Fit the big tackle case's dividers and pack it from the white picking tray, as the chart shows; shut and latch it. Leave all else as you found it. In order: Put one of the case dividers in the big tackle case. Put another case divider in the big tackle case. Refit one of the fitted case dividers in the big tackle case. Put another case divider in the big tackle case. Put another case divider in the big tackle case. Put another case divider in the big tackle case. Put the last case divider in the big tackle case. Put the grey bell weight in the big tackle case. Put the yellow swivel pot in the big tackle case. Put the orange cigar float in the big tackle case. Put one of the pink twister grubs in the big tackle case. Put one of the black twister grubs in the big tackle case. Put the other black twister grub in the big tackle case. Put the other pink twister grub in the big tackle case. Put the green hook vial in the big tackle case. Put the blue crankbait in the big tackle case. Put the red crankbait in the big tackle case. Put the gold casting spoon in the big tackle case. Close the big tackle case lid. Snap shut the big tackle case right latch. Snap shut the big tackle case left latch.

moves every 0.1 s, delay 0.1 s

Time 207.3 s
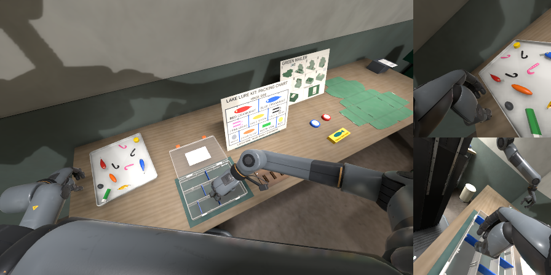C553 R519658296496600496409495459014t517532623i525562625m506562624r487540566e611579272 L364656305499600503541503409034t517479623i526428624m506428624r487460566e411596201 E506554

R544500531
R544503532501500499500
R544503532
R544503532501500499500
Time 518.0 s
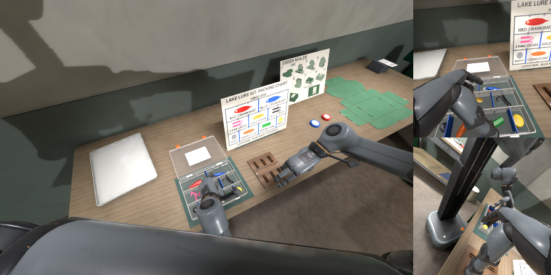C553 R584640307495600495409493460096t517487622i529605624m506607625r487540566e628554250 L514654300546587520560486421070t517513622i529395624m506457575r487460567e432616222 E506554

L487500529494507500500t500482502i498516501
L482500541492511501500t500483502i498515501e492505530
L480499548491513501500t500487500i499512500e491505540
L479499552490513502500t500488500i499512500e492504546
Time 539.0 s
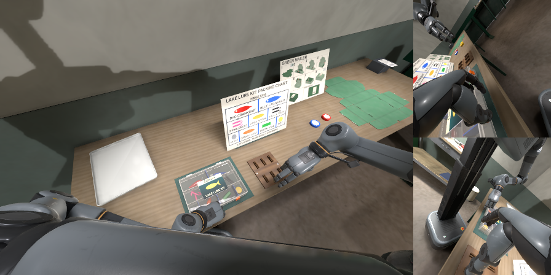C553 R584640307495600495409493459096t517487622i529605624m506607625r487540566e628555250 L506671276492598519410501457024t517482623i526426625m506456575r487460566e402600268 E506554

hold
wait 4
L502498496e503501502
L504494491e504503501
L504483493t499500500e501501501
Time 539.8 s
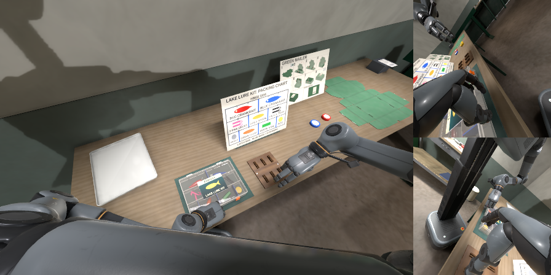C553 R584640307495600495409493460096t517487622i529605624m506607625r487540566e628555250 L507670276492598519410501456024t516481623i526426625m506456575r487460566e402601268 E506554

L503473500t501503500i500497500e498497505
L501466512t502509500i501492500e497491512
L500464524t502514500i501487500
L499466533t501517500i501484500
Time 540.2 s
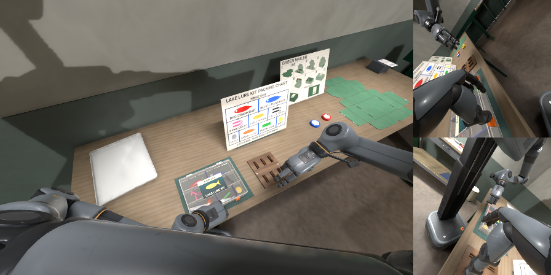C553 R584640307495600495409493460096t517487622i529605624m506607625r487540566e628554250 L508660276492598519410501457028t516484623i526423625m506456575r487460566e402599271 E506554

L498470537t501518500i502483500
L499473534t500517499i501486500
L499477530t500512498i501490499
L499482524i501493498e499485517
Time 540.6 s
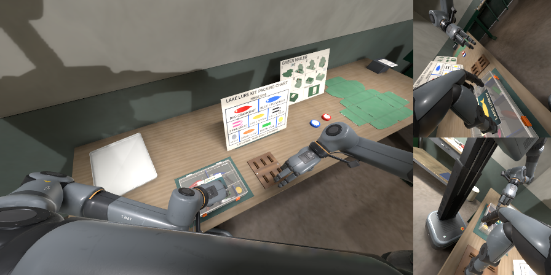C553 R584640307495600495409493460096t517487622i529605624m506607625r487540566e628554250 L507647291492598519410501457061t517506623i528401625m506456575r487460566e400592279 E506554

L499486519i500496499
L500491510
hold
hold
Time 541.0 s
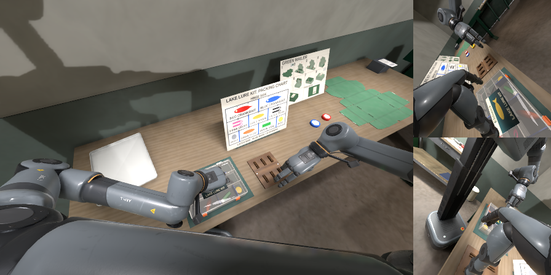C553 R584640307495600495409493460096t517487622i529605624m506607625r487540566e628554250 L507641299492598519410501457071t516512622i529394624m506456575r487460566e399587284 E506554

L500500500
hold
hold
hold
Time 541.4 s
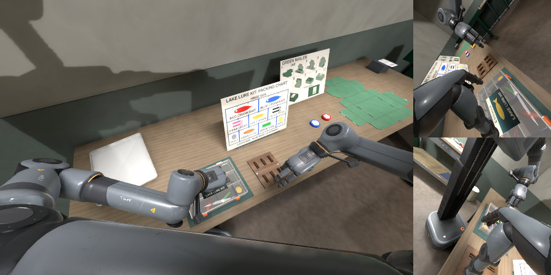C553 R584640307495600495409493460096t517487622i529605624m506607625r487540566e628554250 L507641299492598519410501457071t516512622i529394624m506456575r487460566e399587285 E506554

hold
hold
hold
hold
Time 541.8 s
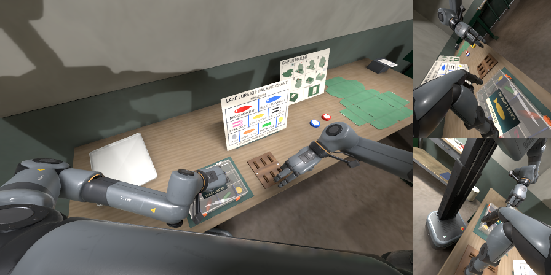C553 R584640307495600495409493460096t517487622i529605624m506607625r487540566e628554250 L507641299492598519410501457071t516512622i529395624m506456575r487460566e399587285 E506554

hold
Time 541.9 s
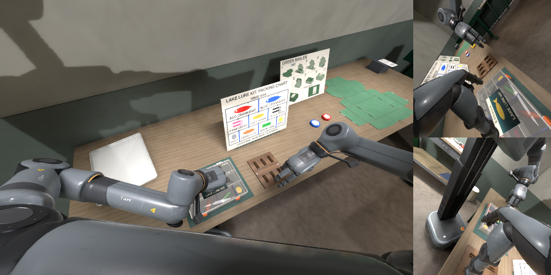C553 R584640307495600495409493460096t517487622i529605624m506607625r487540566e628554250 L507641299492598519410501457071t516512622i529395624m506456575r487460566e399587285 E506554

hold
hold
hold
hold
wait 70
done
